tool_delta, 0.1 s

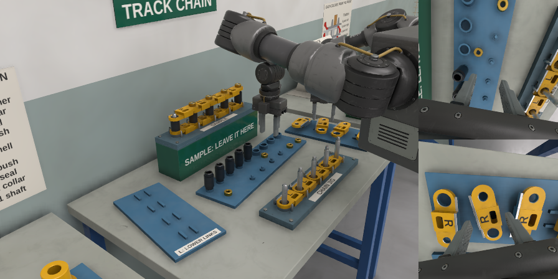R 455 600 1476, 0 100 0, 93 0 -36, 62. L 186 529 1199, 1 100 0, 76 -1 -65, 44. Base. Camera 667, -2 42 91, 100 4 0

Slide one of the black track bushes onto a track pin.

R500500500 L476448523501500500500
